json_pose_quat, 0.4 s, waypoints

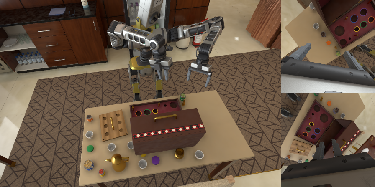R 521 13 462, 20 17 -97, 61 75 26, 27. L 489 247 346, 27 -11 -96, -73 -67 -14, 110. Base. Camera 1144 -186 1105, -64 6 -77, 16 99 -5
{"right": {"position": [0.521, 0.013, 0.462], "rotation": [0.065, 0.336, 0.933, 0.114], "gripper": 0.027}, "left": {"position": [0.489, 0.247, 0.346], "rotation": [0.009, -0.901, 0.408, -0.148], "gripper": 0.110}, "base": [0.000, 0.000, 0.000]}

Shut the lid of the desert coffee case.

{"right": {"position": [0.587, -0.005, 0.426], "rotation": [0.147, 0.505, 0.832, 0.175]}, "left": {"position": [0.481, 0.283, 0.297], "rotation": [-0.015, -0.958, 0.206, -0.202]}}
